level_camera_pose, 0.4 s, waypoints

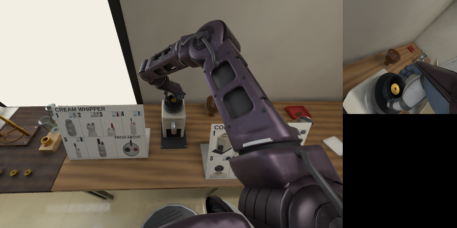R 10 473 475, 0 100 1, 97 0 25, 50, tips 13 8 104, 20 71 105, 5 71 105, -9 36 47, -18 35 43. Base. Head -22 51. Camera 746, 0 78 63, 100 0 0
R502618369500600501597500525050t500500500i500500500m500500500r500500500l500500500 B500500500 E500500

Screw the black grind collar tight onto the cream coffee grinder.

R503618369500600500591500542057t500496500i500504500m500504500l501499501
